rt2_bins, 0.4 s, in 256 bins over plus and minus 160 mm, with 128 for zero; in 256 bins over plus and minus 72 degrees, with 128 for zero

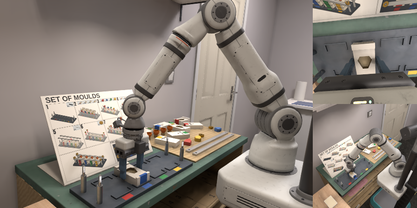R 396 345 917, -1 1 -100, 2 -100 -1, 64. Base. Camera -123 848 1286, 64 -75 -18, -75 -66 6

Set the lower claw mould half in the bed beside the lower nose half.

0 130 109 170 127 129 135 107 128 128 128
